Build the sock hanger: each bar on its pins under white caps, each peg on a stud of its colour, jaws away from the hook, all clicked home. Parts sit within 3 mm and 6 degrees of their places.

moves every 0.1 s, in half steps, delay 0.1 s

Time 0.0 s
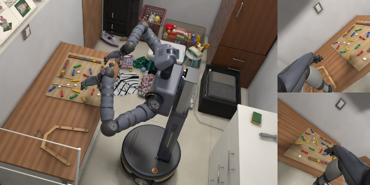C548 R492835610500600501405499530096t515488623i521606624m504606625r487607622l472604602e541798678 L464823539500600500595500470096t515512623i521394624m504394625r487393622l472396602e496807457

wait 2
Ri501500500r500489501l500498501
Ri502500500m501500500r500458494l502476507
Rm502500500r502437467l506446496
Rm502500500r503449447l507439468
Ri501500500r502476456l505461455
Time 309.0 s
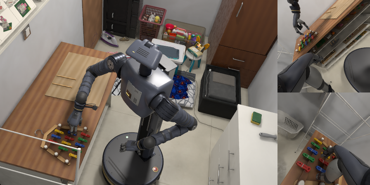C548 R441877508500600499461499408068t514504625i524586626m506588626r490540565l479539559e457844607 L533896476500600500594500466096t515512623i521394624m504394625r487393622l472396602e622847503

R478490607501516498500r500501501
R478492605503516499500t501500500r500500501
R480492593502516501500e508388585
R486492578500512500500t501501500e520410564
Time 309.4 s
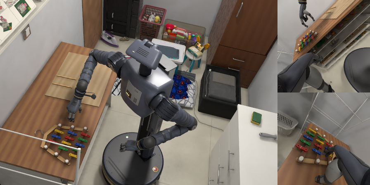C548 R437876528500600500451500413071t515503624i524589625m506589626r490540566l479539560e459822629 L533896476500600500594500466096t515512623i521394624m504394625r487393622l472396602e622847503

R486492576500512500500t500501500e558456552
R482492587500514500500e591482549
R478492600502516501500e612496543
R478492607502518501500e626514527
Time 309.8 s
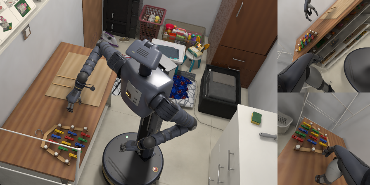C548 R433874546500600499443500418070t515504624i524589625m506589626r490540566l479539560e477816640 L533896476500600500594500466096t515512623i521394624m504394625r487393622l472396602e622847503

R478490607502518501500e628530509
R478492600502516501500e613540493
R481494586502514501500e589546480
R487496561502510501500e559542476
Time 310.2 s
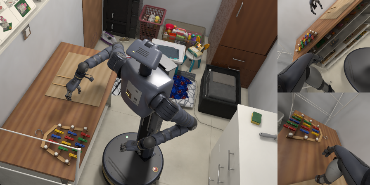C548 R428872568500600499433500426070t515504624i524589625m506589626r490540566l479539560e502824640 L533896476500600500594500466096t515512623i521394624m504394625r487393622l472396602e622847503

R491496537e533532480
R497498516e512518489
hold
hold
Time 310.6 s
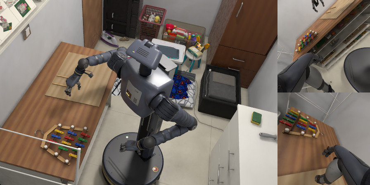C548 R427871573500600500432500427070t515504624i524589625m506589626r490540566l479539560e507828637 L533896476500600500594500466096t515512623i521394624m504394625r487393622l472396602e622847503

R498500499500502500500
hold
hold
R503502492500498500500t500505500i500495500m500495500e499508496
R502504482e496522486
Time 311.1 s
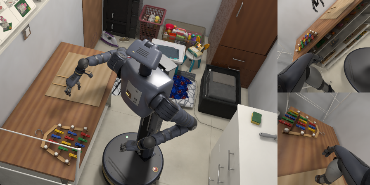C548 R427871572500600500431500427070t515504624i524589625m506589626r490540566l479539560e506829637 L533896476500600500594500466096t515512623i521394624m504394625r487393622l472396602e622847503

R504506465500496500500i500495500m500495500e489536477
R505508449500494500500t500504500i500495500m500495500e478532479
R507512432500490500500t500504500i500495500m500495500e464526483
R508514422500490500500t500504500i500495500m500495500
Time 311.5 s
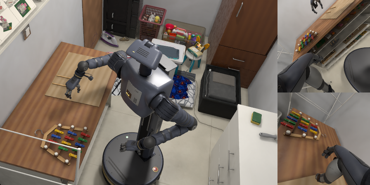C548 R428873561500600500435500424056t515511624i524581625m506582626r490540566l479539560e502836632 L533896476500600500594500466096t515512623i521394624m504394625r487393622l472396602e622847503

R508514416500490500500t500504500i500495500m500495500
R508514416500488500500t500504500i500495500m500494500
R508514416500488500500t500504500i500495500m500494500
R510514417500490500500t500504500i500495500m500494500
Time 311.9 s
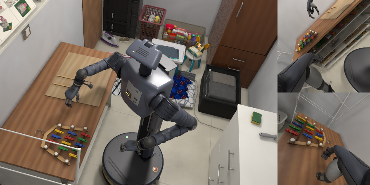C548 R430877543500600501442500419045t515515624i524575625m506575626r490540566l479539560e489842626 L533896476500600500594500466096t515512623i521394624m504394625r487393622l472396602e622847503

R510514417498490499500t500504500i500495500m500494500
R508516416498490499500t500504500i500495500m500494500e460542444
R508516416500490500500t500505500i500495500m500494500e463544436
R508514416500490500500t500505500i500495500m500494500e465540435
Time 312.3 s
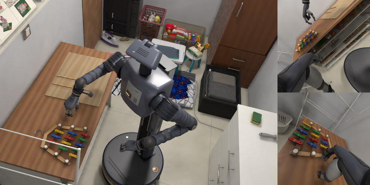C548 R432880527500600500447500415035t515519625i524570625m506568626r490540566l479539560e480851613 L533896476500600500594500466096t515512623i521394624m504394625r487393622l472396602e622847503

R508514416498488499500t500505500i500495500m500494500e471534433
R510514417498488499500t500505500i500495500m500494500
R510514417500490500500t500505500i500495500m500494500
R507514418500490500500t500505500i500495500m500494500
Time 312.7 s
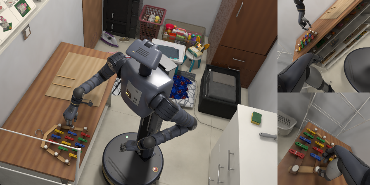C548 R434883508500600501455501411022t515525625i524564625m506561626r490540566l479539560e474858598 L533896476500600500594500466096t515512623i521394624m504394625r487393622l472396602e622847503

R507514418498490499500t500505500i500495500m500494500
R508514416497490501500t500506500i500495500m500494500
R508514416499490502500t500506500i500495500m500494500
R509514420500490500500t500506500i500494500
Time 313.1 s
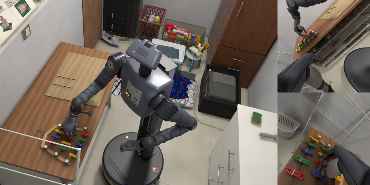C548 R436886489500600500462500407009t515531625i524558626m506553626r490540566l479539560e470862581 L533896476500600500594500466096t515512623i521394624m504394625r487393622l472396602e622847503

R507512431498490499500t500506500i500494500m500498499
R505510443498492499500t500506500i500495500
R503506461t500506500
R503504478500498500500t499506499
